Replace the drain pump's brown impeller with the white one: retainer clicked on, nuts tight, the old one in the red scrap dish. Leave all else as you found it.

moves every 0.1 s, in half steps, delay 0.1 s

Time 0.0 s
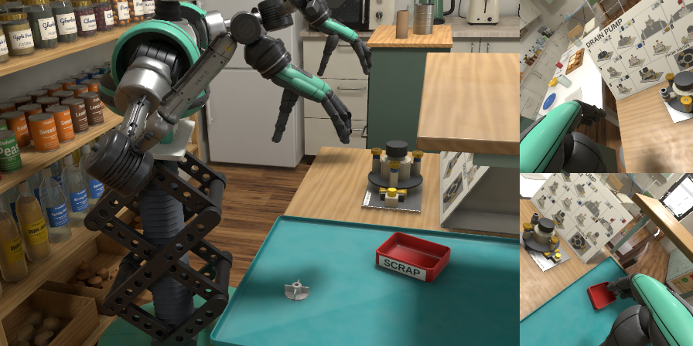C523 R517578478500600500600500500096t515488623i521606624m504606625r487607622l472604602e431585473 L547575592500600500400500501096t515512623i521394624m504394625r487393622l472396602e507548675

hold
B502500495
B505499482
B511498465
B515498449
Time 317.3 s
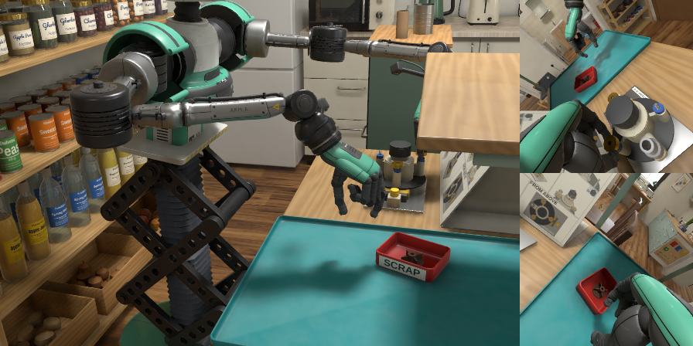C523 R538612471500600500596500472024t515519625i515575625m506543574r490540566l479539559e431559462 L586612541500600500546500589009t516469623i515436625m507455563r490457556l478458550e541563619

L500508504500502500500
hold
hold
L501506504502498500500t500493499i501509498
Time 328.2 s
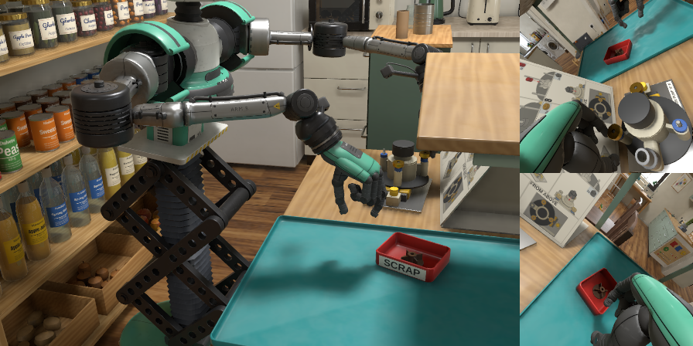C523 R538612471500600500596500472024t515519625i515575625m506543574r490540566l479539559e431559462 L589612544501600500498500600017t515474625i514426626m506457574r490460566l479461559e544562638

L461500475i502508499
L489498446i501508499
L519500460i500502500e500496439
L543502493
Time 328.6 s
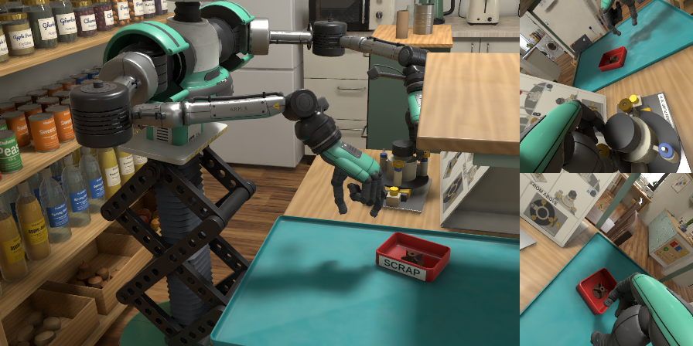C523 R538612471500600500596500472024t515519625i515575625m506543574r490540566l479539559e431559462 L583612537500600500499500600015t515475624i516433625m506457574r490460566l479461559e543562633

L558502503i500499500
L559500499t492497500
L539502523t490491499
L509502554t496494499
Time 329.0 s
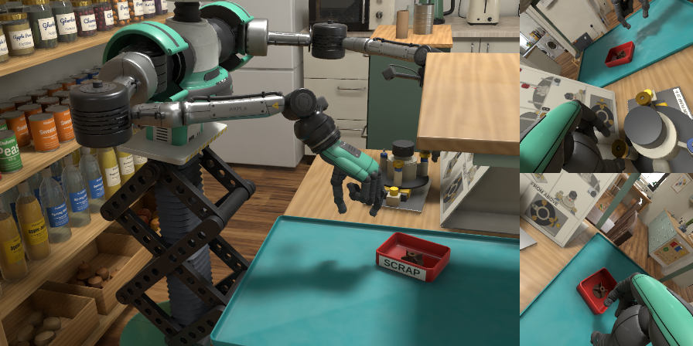C523 R538612471500600500596500472024t515519625i515575625m506543574r490540566l479539559e431559462 L593612537499600500498500600017t515477625i516432626m506457574r490460566l479461559e543563627

L478498544t500499500
L454496510t502501500
L446498499e502490534
L445500507
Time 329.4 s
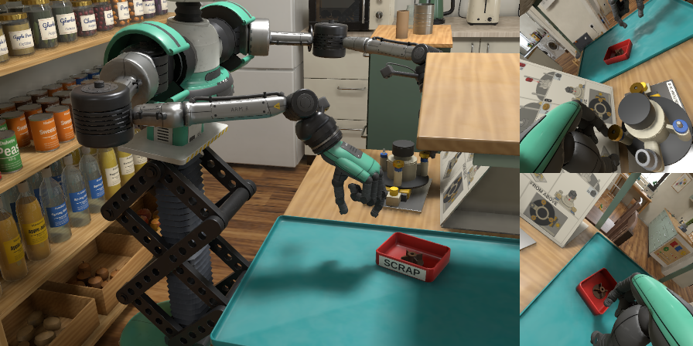C523 R538612471500600500596500472024t515519625i515575625m506543574r490540566l479539559e431559462 L588612543500600499498501600018t515474625i514426626m506457574r490460566l479461559e544562638

L462500513i501508499
Li500509499
Li500502500
Li500502500
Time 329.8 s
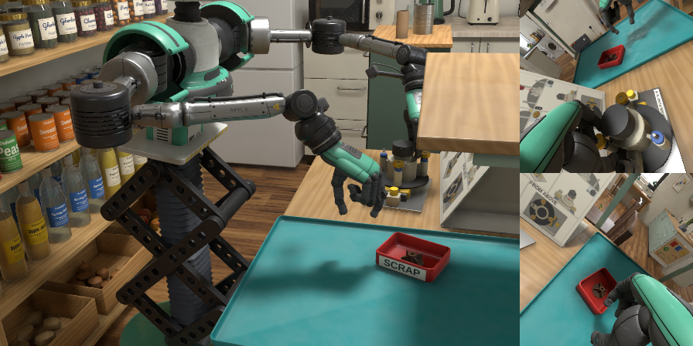C523 R538612471500600500596500472024t515519625i515575625m506543574r490540566l479539559e431559462 L582612545500600500498500600012t513472624i515432626m506457574r490460566l479461559e544561642

L499502496t502504501
L500502470
L507502444500502500500t503504500
L523500459t501501500i500500499
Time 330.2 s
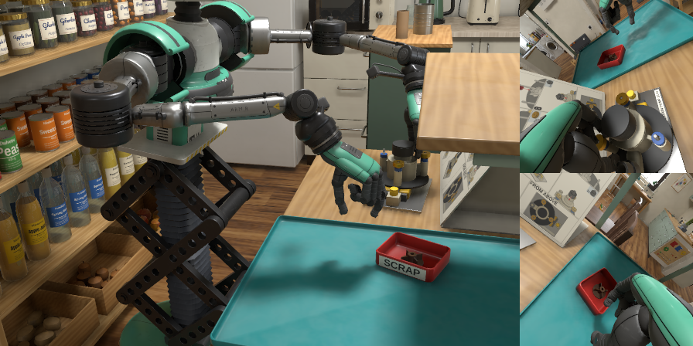C523 R538612471500600500596500472024t515519625i515575625m506543574r490540566l479539559e431559462 L582613541500600500499500600015t515475625i515433626m506457574r490460566l479461559e544562636

L539500491t500499500i500499500
L552498503t498498500
L553498499t494495499
L532500518t494493499
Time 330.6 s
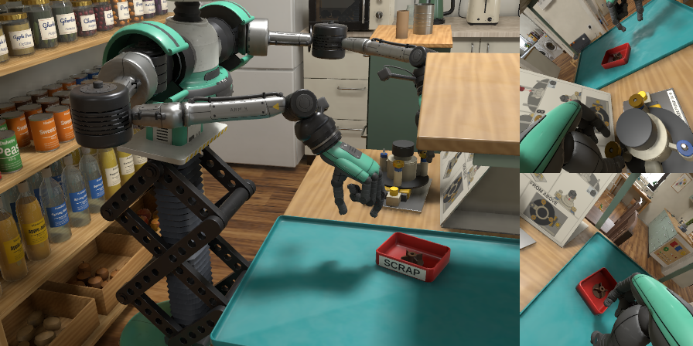C523 R538612471500600500596500472024t515519625i515575625m506543574r490540566l479539559e431559462 L591613538500600500499500600020t517479625i515432626m506457574r490460566l479461559e543563627

L509500543t498497499e506496545
L481498536t501500500e509494556
L461498509e505494537
L450500500
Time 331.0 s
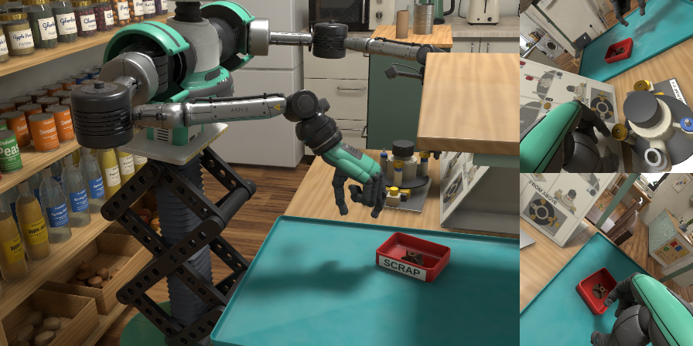C523 R538612471500600500596500472024t515519625i515575625m506543574r490540566l479539559e431559462 L591613543500600500499500600015t514474624i515431626m506457574r490460566l479461559e544562635

L452498500
L464500479i501506499
L489498458i501506499
L516498468i500502500
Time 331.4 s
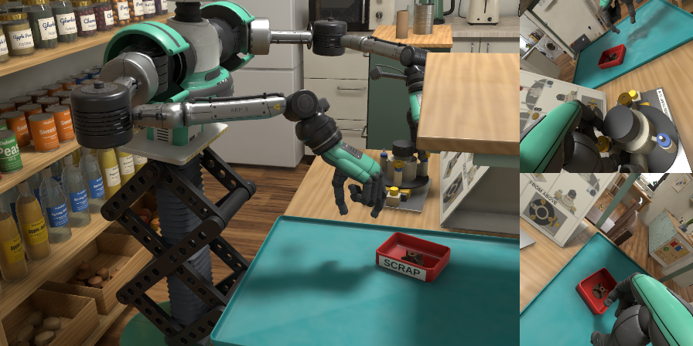C523 R538612471500600500596500472024t515519625i515575625m506543574r490540566l479539559e431559462 L583613540500600500499500600015t515475624i515431625m506457574r490460566l479461559e544562636

L541500493
L552500501i499499500
L555500499t492498500
L538500521t490494499
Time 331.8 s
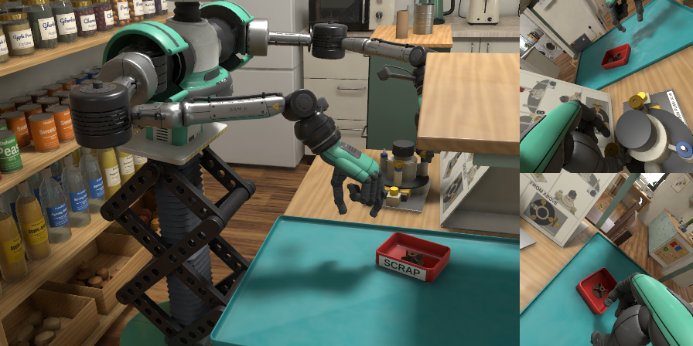C523 R538612471500600500596500472024t515519625i515575625m506543574r490540566l479539559e431559462 L590612538500600500499500600021t520480625i515432626m506457574r490460566l479461559e543563627

L511502544t496495499e507496543
L481500536t500499500
L459496507
L448498499
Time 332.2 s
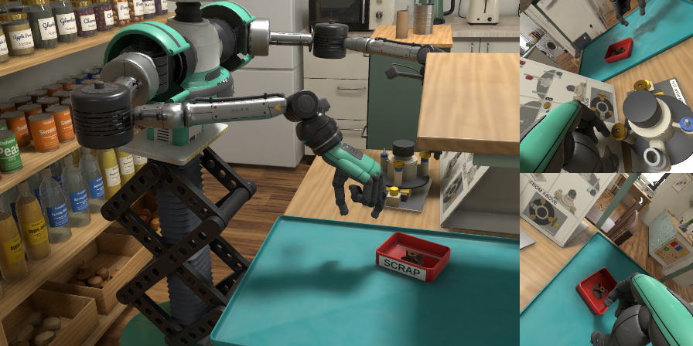C523 R539612471500600500596500472024t515519625i515575625m506543574r490540566l479539559e431559462 L591613543500600500499500600015t514474624i515431625m506457574r490460566l479461559e544562635

L448500499
L466500482t501500500i502507499
L491498457i501506499
L518498466i500502500
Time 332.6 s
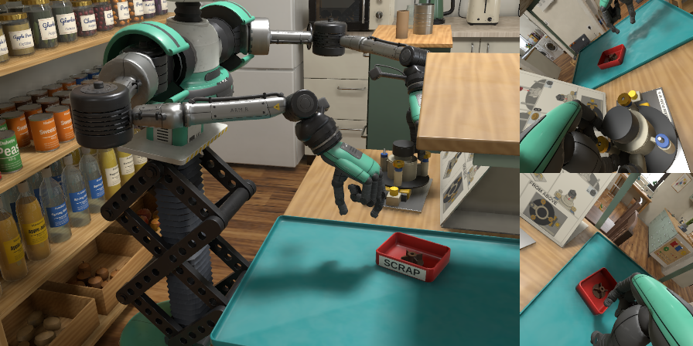C523 R538612471500600500596500472024t515519625i515575625m506543574r490540566l479539559e431559462 L583613540500600500499500600015t515474625i515431625m506457574r490460566l479461559e544562635

L539500493
L552500503i499499500
L556500501t491499499
L541500523e501494492
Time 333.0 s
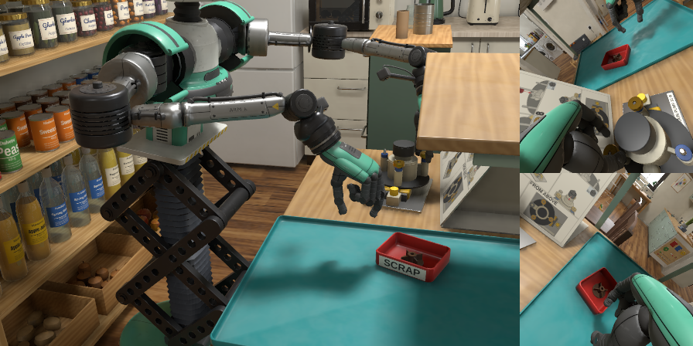C523 R538612471500600500596500472024t515519625i515575625m506543574r490540566l479539559e431559462 L589613537500600500499500600018t525477625i515432625m506457574r490460566l479461559e543563627

L513502544t489495498
L483500536t498498500
L459498509t501500500
L446498499i501502500
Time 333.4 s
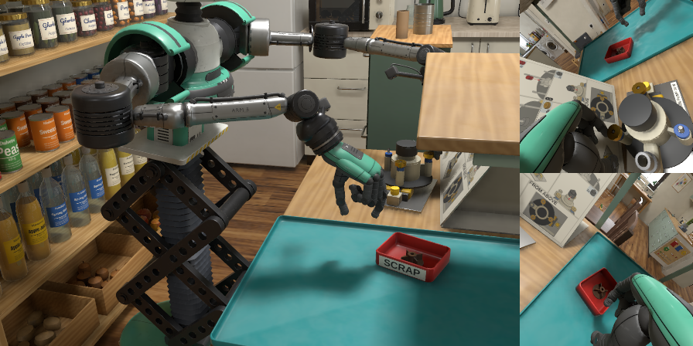C523 R539612471500600500596500472024t515519625i515575625m506543574r490540566l479539559e431559462 L592613543501600500498500600017t513474624i514428626m506457574r490460566l479461559e544562636

L439498500t502500500i501505499
L464498496i502507499
L492498481500498502500i501506499
L519500480500484502500i500501500
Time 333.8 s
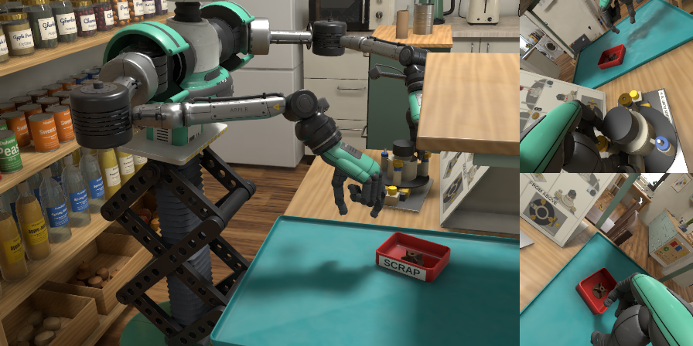C523 R538612471500600500596500472024t515519625i515575625m506543574r490540566l479539559e431559462 L583613542500600500499500600015t515475624i516432625m506457574r490460566l479461559e544562638

L532500490500468500500e501484492
L524500499500452500500
L508498501498444500500
L498496502498462498500
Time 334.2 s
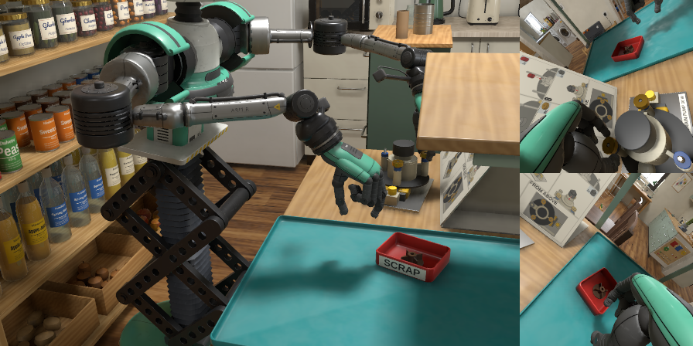C523 R539612471500600500596500472024t515519625i515575625m506543574r490540566l479539559e431559462 L588613540499600500473499596015t515475624i516432625m506457574r490460566l479461559e544558639

hold
L500500500500498500500
hold
L500500500
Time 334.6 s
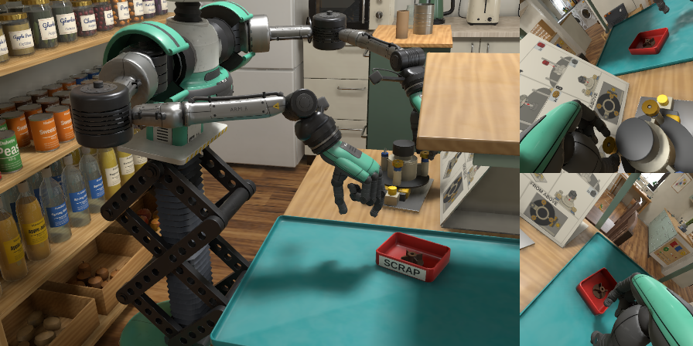C523 R538612471500600500596500472024t515519625i515575625m506543574r490540566l479539559e431559462 L587613540500600500462500593015t515475624i516432625m506457574r490460566l479461559e544557640

hold
L498500500
hold
hold
hold
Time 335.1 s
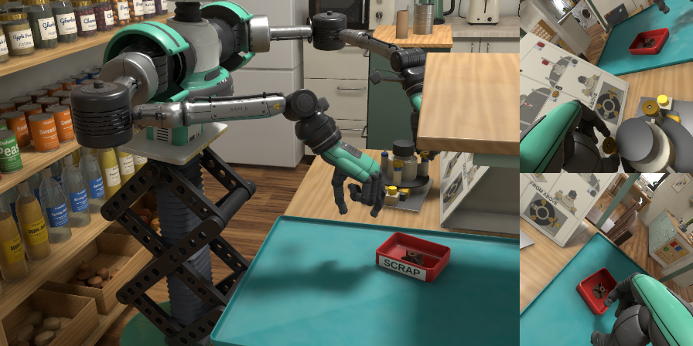C523 R538612471500600500596500472024t515519625i515575625m506543574r490540566l479539559e431559462 L587613540500600500462500593015t515475624i516432625m506457574r490460566l479461559e544557640

L502500500t500496500i499504500
L504500500
Lt500496500i500504500
Lt500498499
Lt501489497i502510497m500500498r500500499l500500499
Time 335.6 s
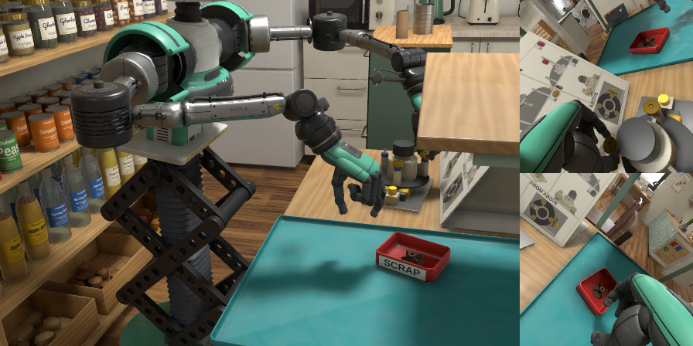C523 R538612471500600500596500472024t515519625i515575625m506543574r490540566l479539559e431559462 L588613540500600500462500593011t515472624i515436625m506457574r490460566l479461559e544558639

L500500500502504500500t502479493i503520492m500500497r500500497l500500497
L500500500502532500500t502473490i504525489m500500497l501500497
L500500500502564500500i504523490m500500497r500500497
L500498500500582500500t502474490i504524490m500500497r500500497l501499498
L500500502500584500500m500500497l500500498
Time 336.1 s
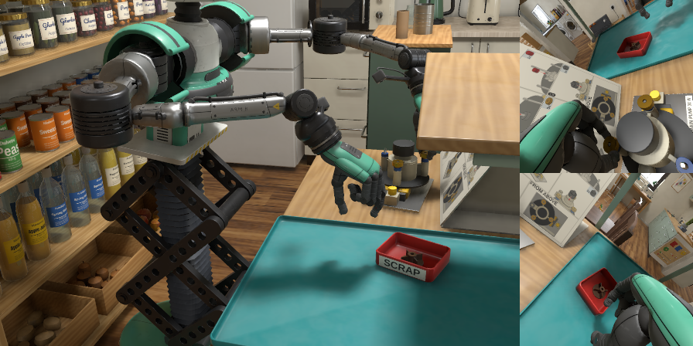C523 R538612471500600500596500472024t515519625i515575625m506543574r490540566l479539559e431559462 L588613540500600501491499600008t518470624i515438624m506456570r490460562l479461556e543563633

L500500502500580500500t498475491m500500497r500500497l500500498
L498500502500554500500m500500497l500500498
L496500501500524500500i505526489m500500497r500499497l500499498
hold
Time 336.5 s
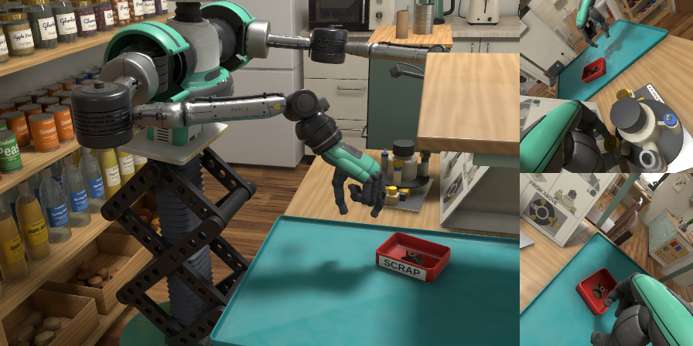C523 R538612471500600500596500472024t515519625i515575625m506543574r490540566l479539559e431559462 L588613540500600500536500593007t520469624i515437625m506456566r490460559l479461553e541564620

Lt495476491i505525490m500499498l500499498
Lt496480493i504520492l500499499
L498500502502502498500t498493498i501508498m501500500l500500501
L498500502502504498500t500501500i500499500m500501501r500500501
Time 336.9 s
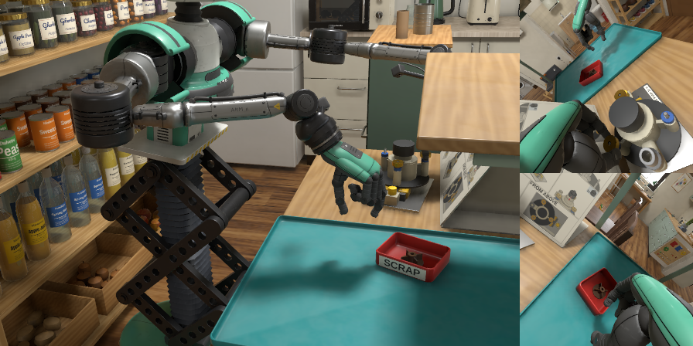C523 R538612471500600500596500472024t515519625i515575625m506543574r490540566l479539559e431559462 L588613540500600500537500593008t520469624i515437625m506456564r491459557l478459552e541564620

Lt500501500
Lt500502500i500499500
Lt500502500i500499500
L502500502500496500500t500503500i500498500
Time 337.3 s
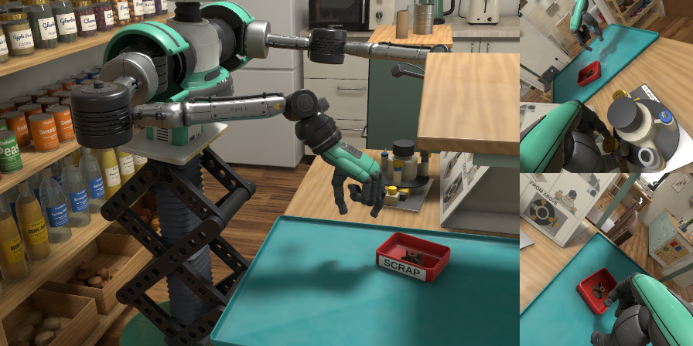C523 R538612471500600500596500472024t515519625i515575625m506543574r490540566l479539559e431559462 L588613540500600500538500592012t520472624i515434625m506457565r491459558l478460553e541564619

L504500500500470500500t500502500
L502498500500440500500
L498498502498438500500t498501500m500500502r500500502l500500502
L498498502496464500500t497502500i500499500r500501504l500500503
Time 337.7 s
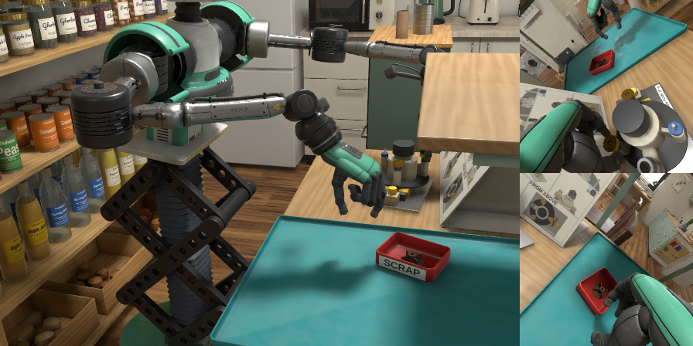C523 R538612471500600500596500472024t515519625i515575625m506543574r490540566l479539559e431559462 L588613540500600501508499600014t520474624i515432625m506457565r491459559l478460554e543564631

Lt496502501m500500506r500501504l500500503
Li500499500r500500504l500500503
Lm500500503r499499503
Lt499500500m500500502r500500502
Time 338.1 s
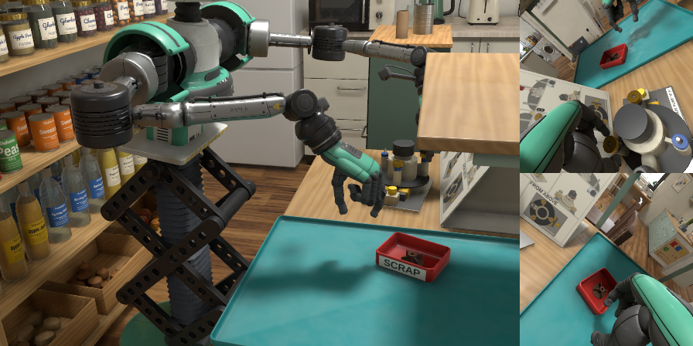C523 R538612471500600500596500472024t515519625i515575625m506543574r490540566l479539559e431559462 L588613540500600500503500600017t516476625i515431625m506457571r490460564l478460557e543565633

Lm500500502r500500502l501501502
L500498502m500500502
Lm500500502
Lm500499502
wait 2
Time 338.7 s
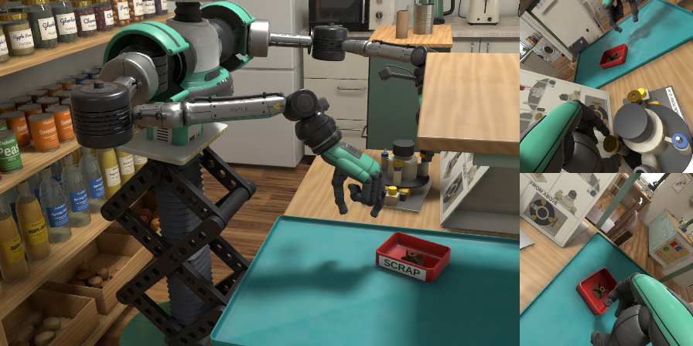C523 R538612471500600500596500472024t515519625i515575625m506543574r490540566l479539559e431559462 L588613540500600500503500600017t515476625i515430625m506456574r490460566l479461559e543565633

L500498500t500494500i500505500
L500498498
Lt500495500i500505500
Lt500497499i500503499
Lt501487496i502512496m500500498r500500498l500500499
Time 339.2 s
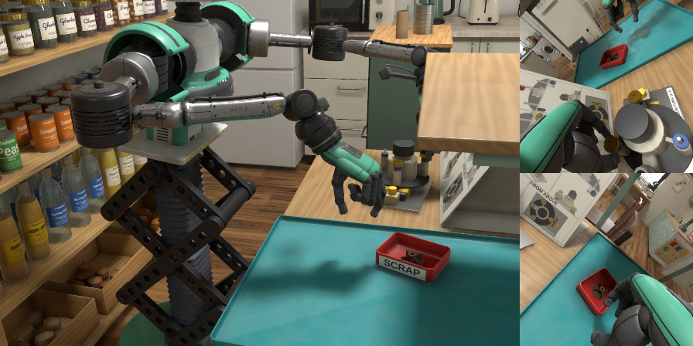C523 R538612471500600500596500472024t515519625i515575625m506543574r490540566l479539559e431559462 L588613540500600500503500600010t515471625i515436625m506456574r490460566l479461559e543564633

L498500500500506500500t502477492i504522492m500500497r500500497l500500497
L500500500502532500500t502473490i504525490m500500497
L500500500502560500500m500500497r500500497l501500497
L498500498500558500500t502474490i505525490m500500497r500500497
L496500500500530500500t499474490m500500497l501499498
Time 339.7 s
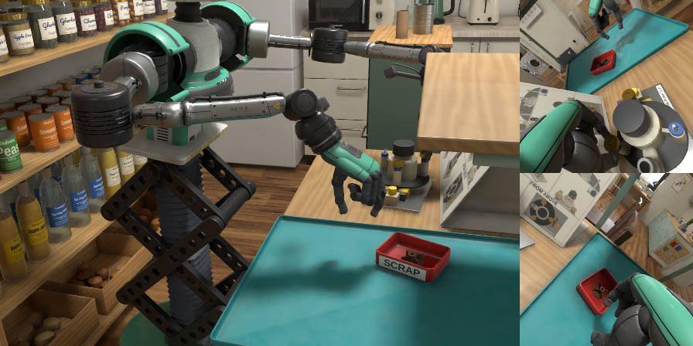C523 R538612471500600500596500472024t515519625i515575625m506543574r490540566l479539559e431559462 L589613540500600500529500596007t519469624i515437625m507456570r490460562l479461556e541565621

Lm500500497r500500497l500500498
hold
Lt499475490i496526489m500500497l500500498
Lt500488496i496514495m500500499l500499500
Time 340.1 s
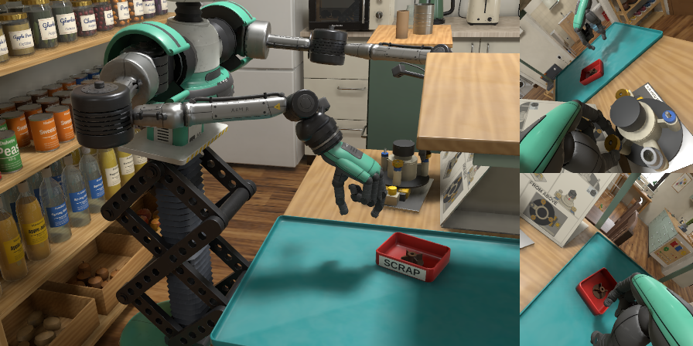C523 R539612471500600500596500472024t515519625i515575625m506543574r490540566l479539559e431559462 L589613540500600500536500593008t517469624i524437625m507456567r491460559l479461553e541565619

Lt501500500i499500500m500500501r500500501l500500501
Lt503501500i499497500m500500502
Lt503501500i501497500
Lt502502500i501497500
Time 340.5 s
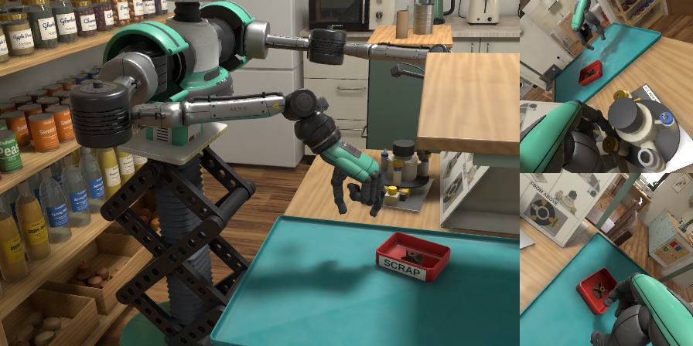C523 R538612471500600500596500472024t515519625i515575625m506543574r490540566l479539559e431559462 L588613540500600500536500593010t517471624i524436625m507456567r491460560l479460554e541565620

L500498500t500503500i499497500m500500501r500500501l501500501
Lt500503500
Lt499503500i496498500m500500503r500500502l500500502
L500500500t498502500i496499500m500500504
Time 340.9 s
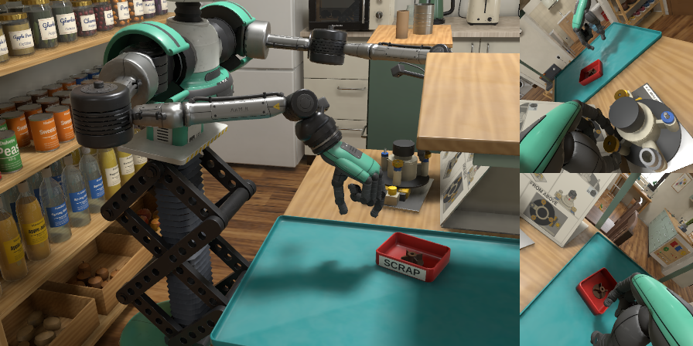C523 R538612471500600500596500472024t515519625i515575625m506543574r490540566l479539559e431559462 L588613540500600500536500593015t518474624i523432625m507456568r491460561l479460555e541565619

Li495499500m500500504r500500502l500500502
Lm500500503r500500502l500500502
Lt499500500i497499500m500500502
Li497500500r499500502l500500502
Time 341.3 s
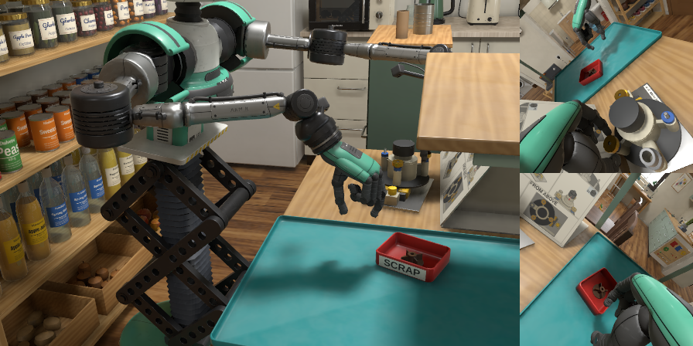C523 R538612471500600500596500472024t515519625i515575625m506543574r490540566l479539559e431559462 L588613540500600500536500593017t516476624i518431625m507456573r491460563l479461557e541565619

L498500500i498500500
Li499500500r500500502
hold
hold
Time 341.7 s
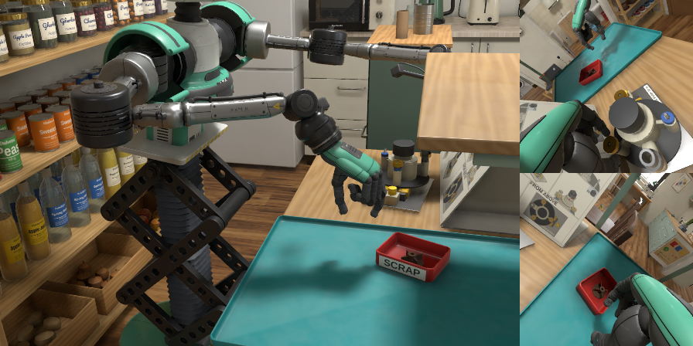C523 R538612471500600500596500472024t515519625i515575625m506543574r490540566l479539559e431559462 L588613540500600500536500593017t515476624i515431625m507456574r490460566l479461559e541565620

L500498500
L500496500500496500500
L500496500500470500500
L500498500500440500500e516498583
L500500502498424500500
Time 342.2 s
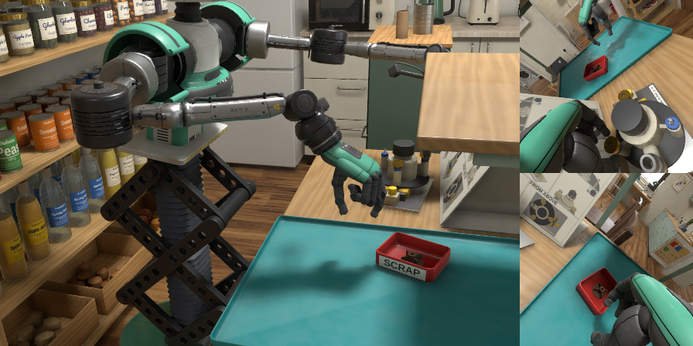C523 R538612471500600500596500472024t515519625i515575625m506543574r490540566l479539559e431559462 L588613540500600501516499599017t515476624i515431625m507456574r490460566l479461559e543565628

L498498500498420500500
L498498500498420500500e506466551
L498496498498426500500
L500496498498452500500
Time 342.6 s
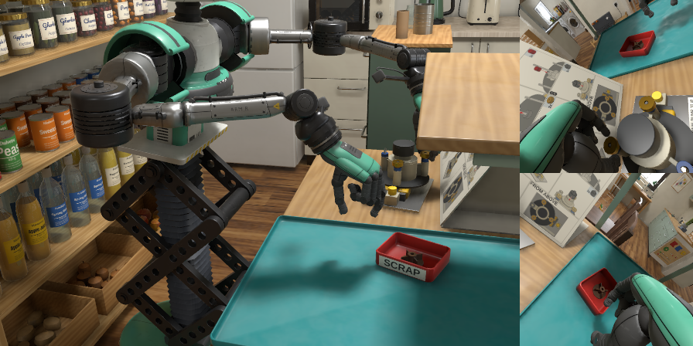C523 R538612471500600500596500472024t515519625i515575625m506543574r490540566l479539559e431560462 L588613540500600501461499592017t515476624i515431625m507456574r490460566l479461559e544559639

hold
L500500500
hold
hold
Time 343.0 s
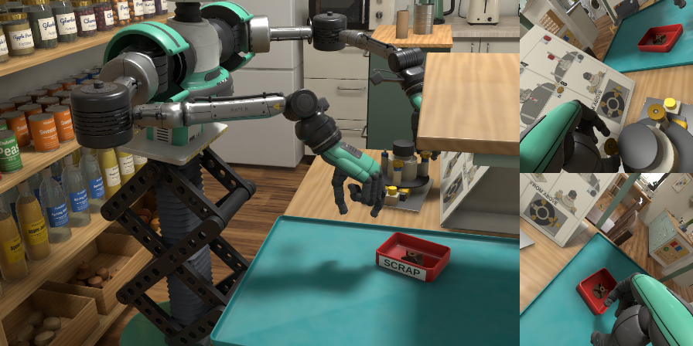C523 R538612471500600500596500472024t515519625i515575625m506543574r490540566l479539559e431559462 L588613540500600500454500589017t515476624i515431625m507456574r490460566l479461559e544558639

hold
L500500502t500495500i500505500
L500502504
Lt500499500i500505500
Lt500498499i500502499
Lt500489497i501510497m500500499r500499498l500500499
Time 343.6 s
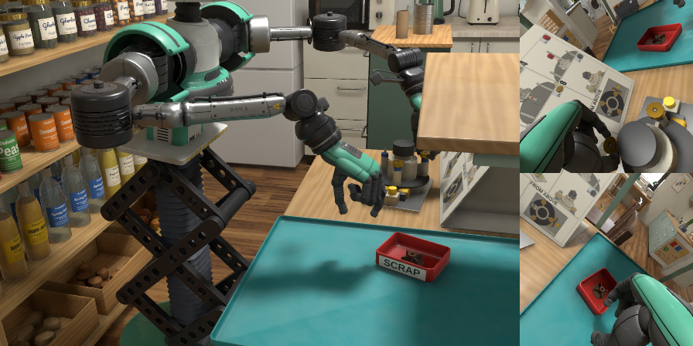C523 R538612471500600500596500472024t515519625i515575625m506543574r490540566l479539559e431559462 L588613540500600500454500589012t515473624i515436625m507456574r490460566l479461559e544558640

L500500500500504500500t502478493i503520493m500500497r500500497l500500497
L500498500500532500500t502473490i504524490
L502498502500564500500m500500497r500500497l501499498
L500500500500582500500t502474491i505524490m500500497r500500497l501499498
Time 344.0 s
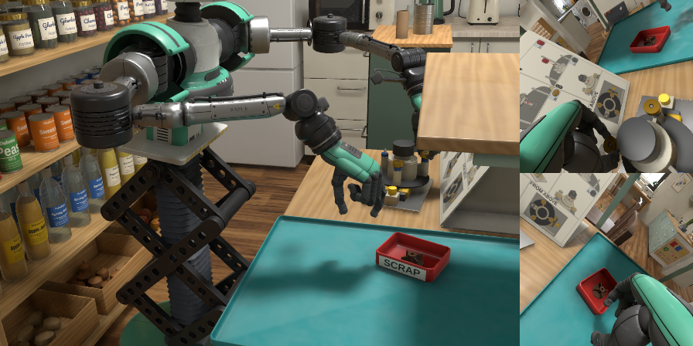C523 R538612471500600500596500472024t515519625i515575625m506543574r490540566l479539559e431559462 L588613540500600500474500597008t518470624i515438625m507456571r491460563l479460556e544561638

L500500500500584500500t499475491i505525490m500500497l501499498
L498500500502580500500t495475491m500500497r500500497l500500498
L496500501502576500500t492475490m500500497l500500498
L496502501500556500500t490477491m500500497r499499497l500500498
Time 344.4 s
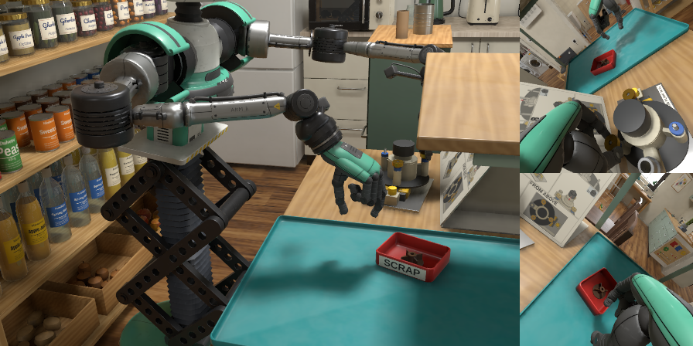C523 R538612471500600500596500472024t515519625i515575625m506543574r490540566l479539559e431559462 L589613540500600500530500595007t524468623i515436625m507456567r491460559l479459553e542565622

L496502501500528500500t489479492i505525490m500500497l500499498
L504500502t490480493i504522491
Lt491482493i502521491m500499498r500499499l500499499
Lt494482494i500522491
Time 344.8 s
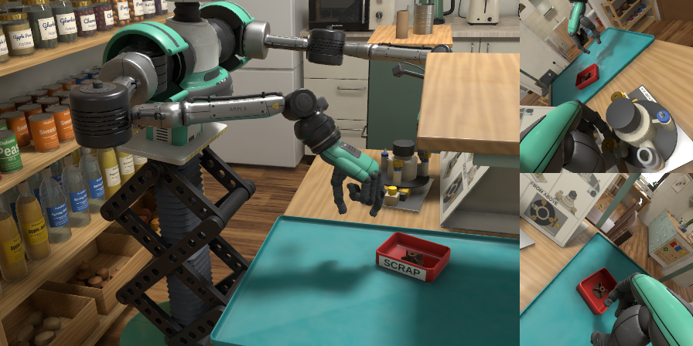C523 R538612471500600500596500472024t515519625i515575625m506543574r490540566l479539559e431559462 L587613540499600500542501591007t521468624i516438625m507456563r490459557l478458552e540564617

L508500501500500498500t496491497i502510497
L508500501500502498500t501500500i503500500m500501501r500501500
L508500501500502498500t501500500i503499501
Lt500501500i501499500
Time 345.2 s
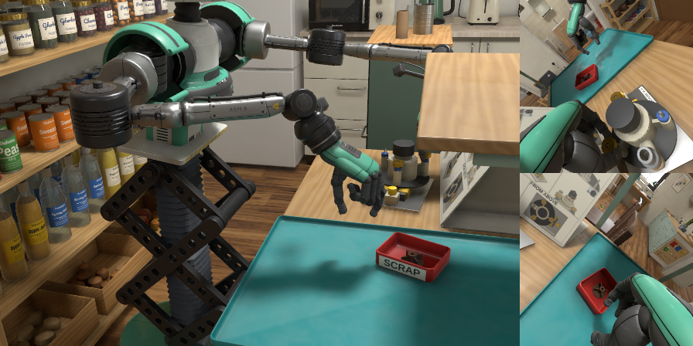C523 R538612471500600500596500472024t515519625i515575625m506543574r490540566l479539559e431559462 L587613540499600500543501590009t523470624i518436626m507456563r490459557l478458551e540564616

Lt498502500i501498500
Lt498503500i501498500
L504500500500482498500i502498500
L502500500500456498500i501499500e521502577
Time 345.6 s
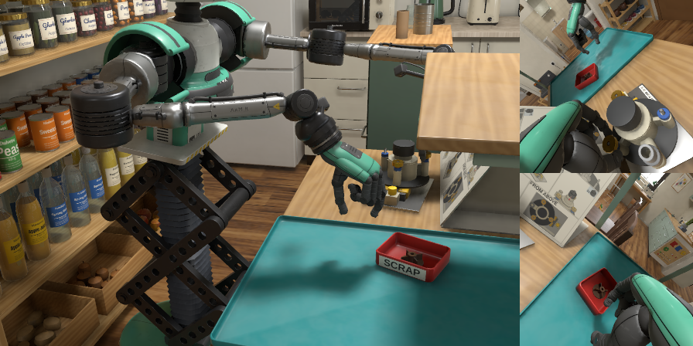C523 R538612471500600500596500472024t515519625i515575625m506543574r490540566l479539559e431559462 L588613540500600500539500592013t521473624i519433626m507456564r490459557l478458551e540564618

L500498502500438500500t498502500i499499500m500500504r500501502l500501501
L498498502498450502500t496502501i497499500m500500506r500499505l501502505
L498498500t496502501i497499500m500500506r500500505l500501503
L498500498498494500500t497501500i498499500m499500505r500501504l500501502
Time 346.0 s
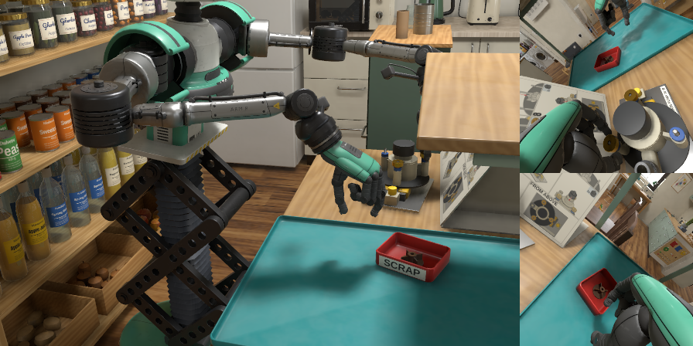C523 R538612471500600500596500472024t515519625i515575625m506543574r490540566l479539559e431559462 L588613540500600500508500600016t518475625i517432626m507456569r490459561l479460555e543564631

Lt498500500i498499500m499500504r500501503l500500502
hold
L500498502m500500502r500500502l500500502
Lt499500500l500500502
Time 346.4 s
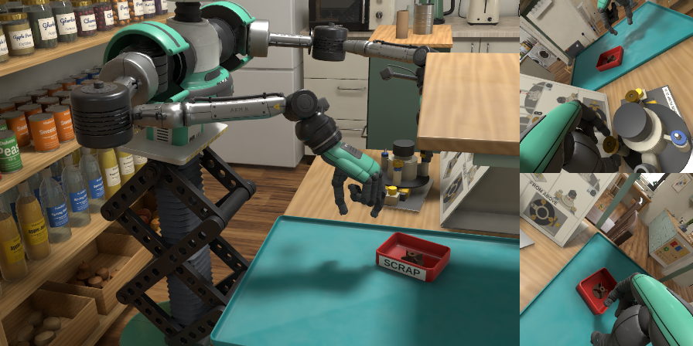C523 R538612471500600500596500472024t515519625i515575625m506543574r490540566l479539559e431559462 L588613540500600500508500600016t516475625i515431626m506457573r490461564l478460557e543564631

Lr500499502
L502498500
hold
Ll501501501
hold
